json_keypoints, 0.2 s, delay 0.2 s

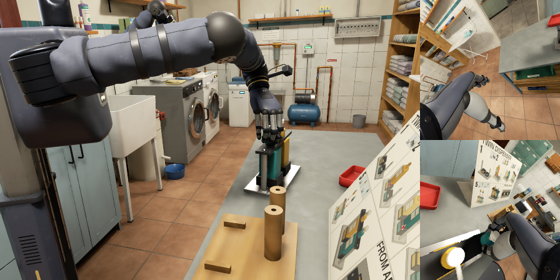R 568 -98 155, 0 -1 -100, 1 -100 1, 25, tips 15 26 124, 21 65 126, 4 65 125, -13 60 121, -27 62 110. L 418 447 346, 0 0 -100, -100 0 0, 96, tips 15 12 123, 21 -106 124, 4 -106 125, -13 -107 122, -28 -104 102. Base. Camera 250 -839 425, 18 93 -32, 98 -21 -5
{"right": {"points": [567.8, -96.4, 274.9, 568.1, -75.6, 154.6, 568.5, -120.2, 155.2], "thumb": [14.7, 25.7, 123.9], "index": [21.1, 65.4, 125.6], "middle": [3.8, 65.3, 125.1], "ring": [-12.9, 60.3, 121.4], "little": [-27.2, 62.4, 109.6]}, "left": {"points": [417.5, 447.1, 466.2, 359.6, 447.1, 346.2, 475.6, 447.0, 346.2], "thumb": [15.0, 12.0, 123.1], "index": [21.1, -105.7, 124.2], "middle": [4.0, -106.2, 125.3], "ring": [-12.6, -106.9, 121.5], "little": [-28.2, -104.4, 102.2]}, "base": [0.0, 0.0, 0.000]}

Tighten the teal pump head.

{"right": {"points": [569.1, -97.3, 275.4, 572.4, -84.1, 155.2, 563.5, -112.4, 155.5], "thumb": [16.5, 38.0, 120.9], "index": [21.2, 59.0, 123.7], "middle": [4.0, 62.0, 124.0], "ring": [-12.9, 60.2, 121.4], "little": [-27.1, 62.4, 109.7]}, "left": {"points": [417.7, 446.3, 466.1, 359.7, 446.3, 346.1, 475.7, 446.2, 346.1]}, "base": [0.0, 0.0, -0.001]}
